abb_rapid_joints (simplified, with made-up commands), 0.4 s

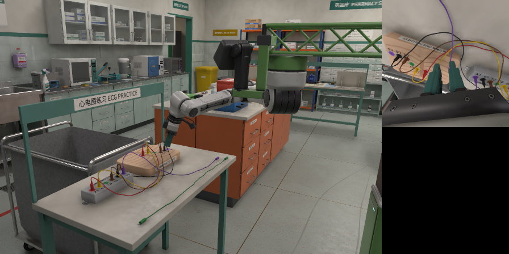R joints 66 86 -102 123 60 -78 42, 844 -118 174, 33 -10 -94, -31 93 -21, 19. Torso joints 446. Base. Camera 246 1114 625, 35 -90 -26, -93 -37 1
MoveAbsJ [65.9,85.9,-102.0,123.1,59.7,-77.8,41.7], v10, fine, tool0;
g_MoveTo 19.0;
Set_torso [446.2];
Set_base [0.0,0.0,0.0];

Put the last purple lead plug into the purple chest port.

MoveAbsJ [76.1,93.1,-109.3,126.9,60.2,-74.1,15.9], v300, fine, tool0;
Set_base [0.0,-0.1,0.0];
